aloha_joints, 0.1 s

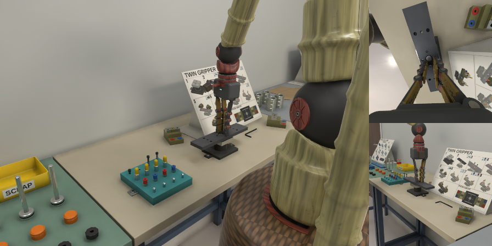R joints 42 13 34 97 -1 35 71, 421 -351 94, 0 -1 -100, 93 -38 1, 16. Torso joints 262. Camera -35 507 504, 55 -74 -38, -80 -60 1
[0.731, 0.227, 0.594, 1.692, -0.009, 0.617, 1.235, 0.12, 0.262]

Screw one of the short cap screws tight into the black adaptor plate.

[0.739, 0.225, 0.596, 1.696, -0.002, 0.618, 0.699, 0.12, 0.262]
